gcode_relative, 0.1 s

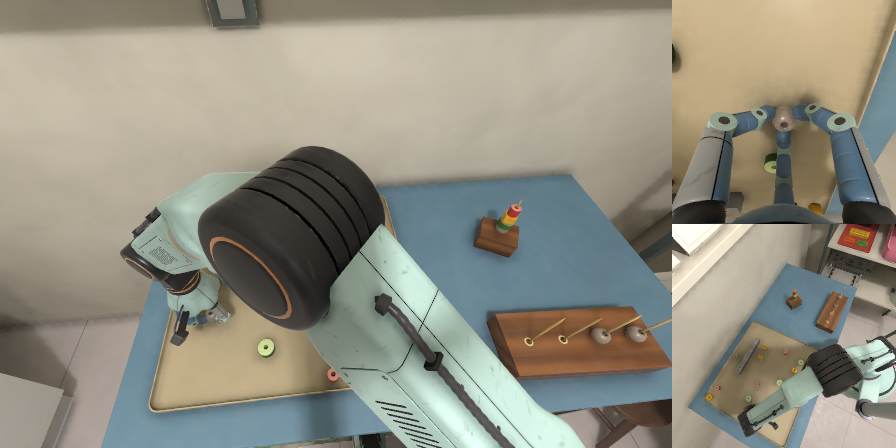R 335 443 827, 0 0 -100, 55 84 0, 25, tips 0 -20 146, 18 10 147, -18 10 146. Base. Camera 50 202 1469, 61 -7 -79, -11 -99 0

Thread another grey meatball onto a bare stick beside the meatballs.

G91 G1 X-0.8 Y-2.9 Z7.5 A0.0 B0.0 C0.0 S10.1
